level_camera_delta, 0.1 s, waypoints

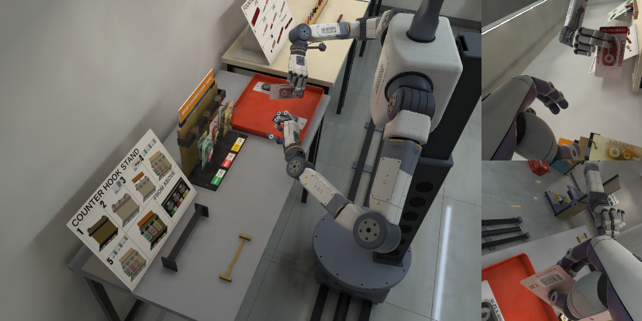R 211 1004 1345, -24 94 -23, 14 -20 -97, 12, tips 16 34 124, 23 61 124, 5 61 124, -10 43 56, -22 42 50. L 113 968 1095, -66 28 70, -46 59 -67, 50, tips 15 -15 125, 24 -79 125, 6 -79 125, -10 -40 66, -22 -39 60. Base. Camera 1182, 0 72 69, 100 0 0

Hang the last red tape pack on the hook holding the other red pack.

R481486465489487508488t499514495i499495499m500493498r499500502l501499501 L517465512501502484501t500500500i500500500m500500500r500500500l500500500 B500500499
